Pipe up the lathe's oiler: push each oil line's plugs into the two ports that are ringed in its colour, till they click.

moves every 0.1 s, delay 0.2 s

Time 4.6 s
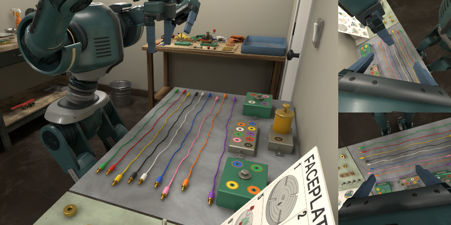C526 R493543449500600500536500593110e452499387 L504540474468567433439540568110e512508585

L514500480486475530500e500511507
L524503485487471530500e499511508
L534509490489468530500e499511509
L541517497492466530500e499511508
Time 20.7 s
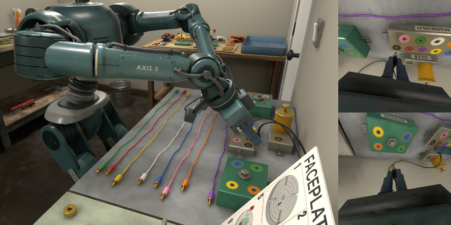C526 R550581379562579505492500600012e441528369 L562604426552579467554499584012e519527510

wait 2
L500503500
L500507500e502509502
L499511500e502511502
L500513501e502512503
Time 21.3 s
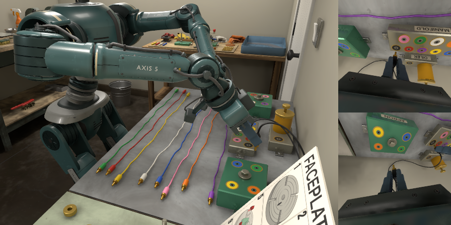C526 R550581379562579505492500600012e441528369 L561605426552579467554499584012e519529510

L499513501500500501500
L499514501501500502500
L499517501
L498522502502500502500
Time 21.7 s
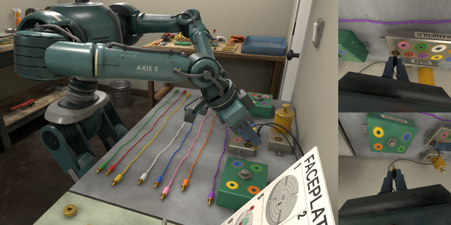C526 R550581379562579505492500600012e441528369 L561609426551579467554500584012e520533510

L498525502503500504500
L498526502
L497526503
L497525503
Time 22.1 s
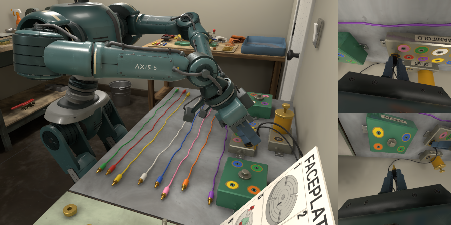C526 R549581379562578505492500600012e441528369 L561610426552579467554500584012e520535510

L498516502502500503500
L499507502501500501500
L499505501
hold
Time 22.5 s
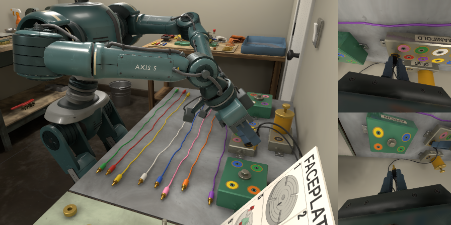C526 R550582378562579505492500600012e441528369 L561610426552579467554500584012e520534510

L499504501
hold
hold
L500502501
L500499501500500500500
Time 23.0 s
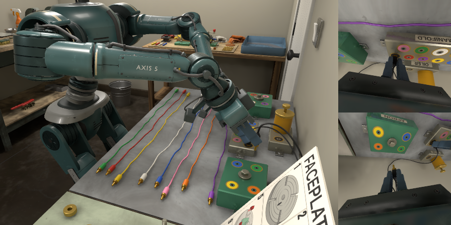C526 R550581379562579505492500600012e441528369 L561610426552579467554500584012e520534510

hold
hold
hold
L500499501501500500510
hold
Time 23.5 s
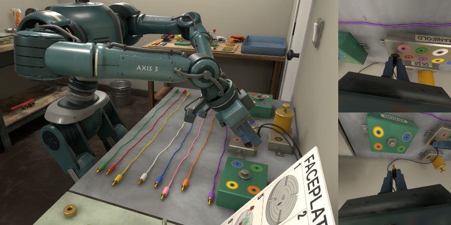C526 R550581378562579505492500600012e441528369 L561610426552579467554500584012e520534511

hold
hold
L496495502e500492500
L490485506e502483505
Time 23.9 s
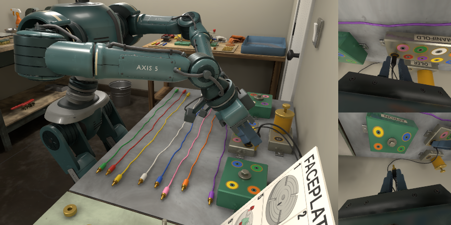C526 R550581379562579505492500600012e441528369 L561610426552579467554500584022e520534511

L483473512501501500500e503470514
L476463519503502501500
L478464531507505503500
L485473545513508505500
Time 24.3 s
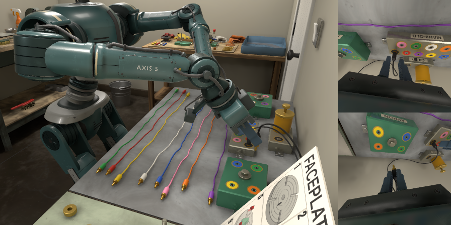C526 R550581379562579505492500600012e441528369 L555600431551580468555498583022e521523515

R504500506 L495485556517510506500e506476540
R511501515 L501494561519511507500e505483540
R519502527 L505500563519512507500e504489539
R528504539500501500500 L506502564519512508500e503493538
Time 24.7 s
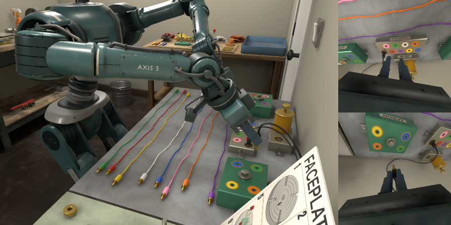C526 R553581382562579505492500600012e443528370 L551592455540590482568485572022e523513531

R535504550 L507501563519512507500e502495535
R539504556500502500500 L507500562519511507500e500495532
R540504558500502500500 L506501557517510506500e499496529
R541504559500502500500 L504501548513508505500e498497525
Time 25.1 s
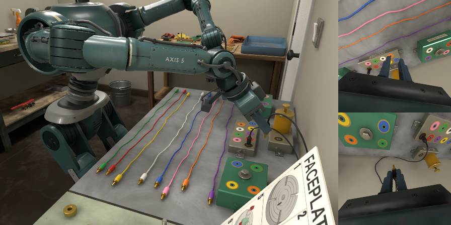C526 R565583400562579504494500600012e459526380 L554592477531595497579476556022e524510546

R539507555500502500500 L504501537509505503500e499501522
R535514550 L503500527505503502500e500507521
R527522538500501499500 L502501518e501509517
R518529524500501499500 L501501510e501506510
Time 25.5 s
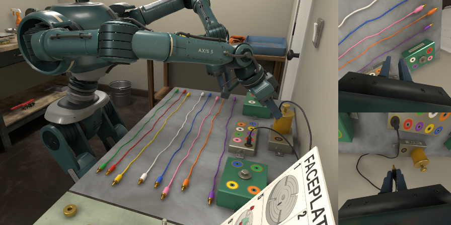C526 R581586423561579502497500600012e476529400 L555592493526596508585473546022e524510556

R509529511 L500500504
R503524504
R501516501
R501509500
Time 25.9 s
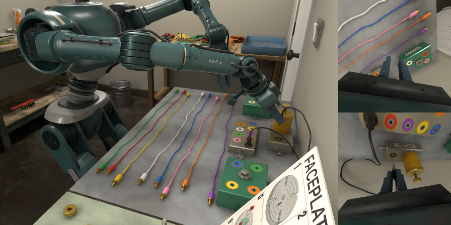C526 R586597431562579502497500600012e481537408 L555593496526596508585473545022e524512559

R500504500
hold
hold
hold
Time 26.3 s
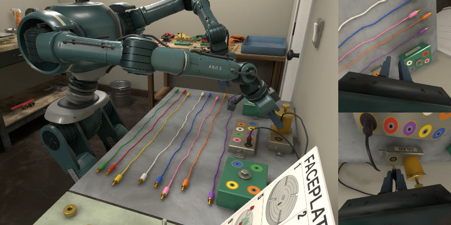C526 R586600431562579502497500600012e482538409 L555592496526596508585473545022e524512559

R503506501
R505511502
R504510502
R502504500
R500507500
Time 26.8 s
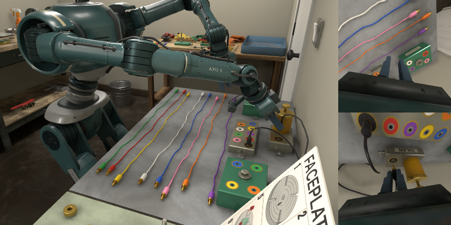C526 R587603431562579502497500600012e483541411 L556593496526596508585473546022e524512559

R500515500
R500518500500500501500
R499516500500500502500
R498519499500500503500
